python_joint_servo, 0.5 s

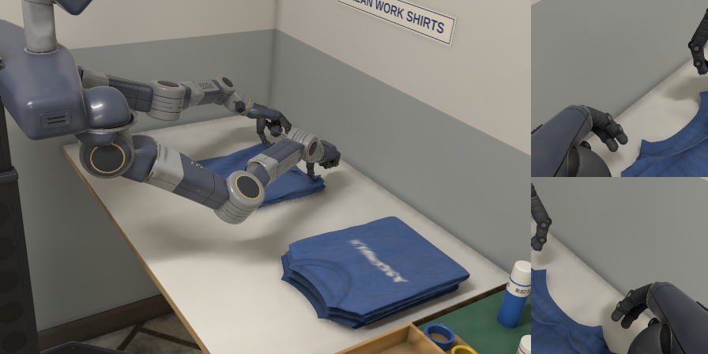R joints 18 66 -64 47 59 -34 6, 753 -76 856, 25 25 -93, 90 28 32, 42, tips 15 18 125, 24 76 126, 6 75 125, -10 40 66, -21 39 59. L joints -22 80 97 48 -30 -52 -69, 753 134 856, 25 -25 -93, -91 28 -32, 42, tips 15 -18 124, 24 -75 126, 6 -75 125, -10 -40 66, -21 -39 59. Torso joints 508. Base. Camera -310 -1312 1692, 51 72 -47, 83 -55 7
right.servo_j([0.310, 1.148, -1.122, 0.827, 1.032, -0.599, 0.103])
right.gripper.move(0.042)
right.move_thumb(0.015, 0.018, 0.125)
right.move_index(0.024, 0.076, 0.126)
right.move_middle(0.006, 0.075, 0.125)
right.move_ring(-0.010, 0.040, 0.066)
right.move_little(-0.021, 0.039, 0.059)
left.servo_j([-0.387, 1.388, 1.697, 0.839, -0.520, -0.915, -1.198])
left.gripper.move(0.042)
left.move_thumb(0.015, -0.018, 0.124)
left.move_index(0.024, -0.075, 0.126)
left.move_middle(0.006, -0.075, 0.125)
left.move_ring(-0.010, -0.040, 0.066)
left.move_little(-0.021, -0.039, 0.059)
torso.move(0.508)
base.move(0.000, 0.000, 0.000)

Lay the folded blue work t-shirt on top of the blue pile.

right.servo_j([0.335, 1.206, -1.143, 0.887, 1.022, -0.659, 0.170])
right.move_index(0.023, 0.075, 0.125)
right.move_little(-0.021, 0.040, 0.059)
left.servo_j([-0.420, 1.438, 1.656, 0.903, -0.561, -0.955, -1.149])
left.move_thumb(0.015, -0.018, 0.125)
left.move_middle(0.006, -0.076, 0.125)
left.move_little(-0.021, -0.039, 0.060)
